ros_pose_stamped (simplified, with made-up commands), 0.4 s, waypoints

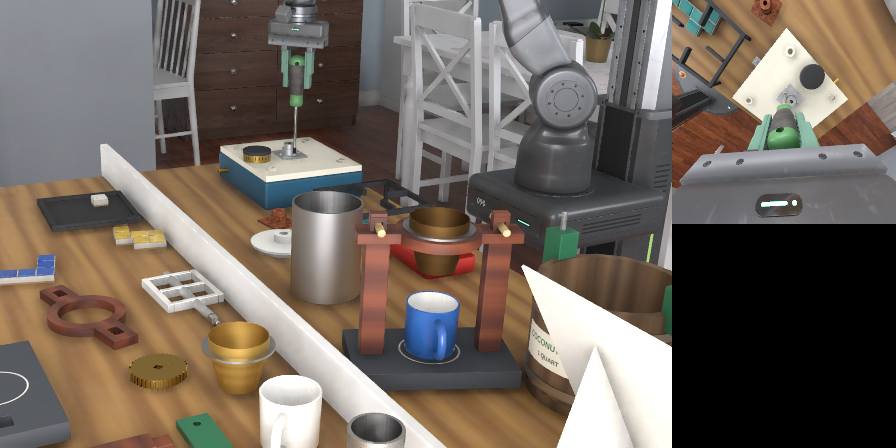R 442 -353 1010, 0 0 -100, 74 -68 0, 33. Base. Camera 1314 1323 1403, -47 -81 -34, -87 49 4
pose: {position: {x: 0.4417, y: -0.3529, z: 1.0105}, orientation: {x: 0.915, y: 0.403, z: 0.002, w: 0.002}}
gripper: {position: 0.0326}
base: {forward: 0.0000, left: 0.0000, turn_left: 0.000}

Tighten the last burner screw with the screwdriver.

pose: {position: {x: 0.4422, y: -0.3535, z: 1.0077}, orientation: {x: 0.998, y: -0.063, z: 0.001, w: 0.000}}
gripper: {position: 0.0004}
